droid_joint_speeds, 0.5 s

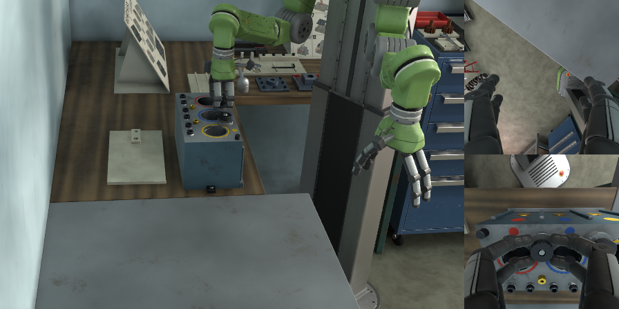R joints -3 -60 65 106 123 144 69, 285 -184 162, 0 0 -100, 54 84 0, 21, tips 18 -19 130, 18 19 131, -18 19 131, -18 -19 131. L joints 40 -8 95 27 65 -153 115, 417 480 291, 0 0 -100, 0 -100 0, 126, tips 18 74 147, 18 -74 147, -18 -74 147, -18 74 147. Torso joints 840. Base. Camera 1465 1076 1017, -60 -61 -51, -74 67 6

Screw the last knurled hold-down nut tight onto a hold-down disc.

[0.00, -0.02, 0.04, -0.02, -0.02, 0.03, -1.99, 0.83, 0.000, 0.000, 0.000, 0.000, 0.000, 0.000, 0.000, 0.000, 0.000, 0.000, 0.000, 0.000, 0.00, 0.01, 0.01, -0.02, 0.01, -0.01, 0.01, 0.00, 0.000, 0.000, 0.000, 0.000, 0.000, 0.000, 0.000, 0.000, 0.000, 0.000, 0.000, 0.000, -0.004, 0.000, 0.000, 0.000]
